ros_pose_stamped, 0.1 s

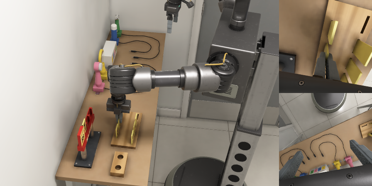R 361 -138 415, 0 0 -100, 0 100 0, 110. L 501 257 64, -1 0 -100, -98 -19 0, 4. Base. Camera 36 1358 1239, 24 -73 -64, -95 -33 2
right_pose: {position: {x: 0.3614, y: -0.1383, z: 0.4148}, orientation: {x: 0.000, y: -1.000, z: 0.000, w: 0.000}}
right_gripper: {position: 0.1100}
left_pose: {position: {x: 0.5005, y: 0.2575, z: 0.0645}, orientation: {x: 0.770, y: -0.638, z: -0.003, w: 0.000}}
left_gripper: {position: 0.0038}
base: {forward: 0.0000, left: 0.0000, turn_left: 0.000}

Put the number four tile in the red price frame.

right_pose: {position: {x: 0.3614, y: -0.1381, z: 0.4148}, orientation: {x: 0.000, y: -1.000, z: 0.000, w: 0.000}}
left_pose: {position: {x: 0.5007, y: 0.2575, z: 0.0753}, orientation: {x: 0.770, y: -0.638, z: -0.003, w: 0.000}}
left_gripper: {position: 0.0000}
base: {forward: 0.0001, left: 0.0000, turn_left: 0.000}
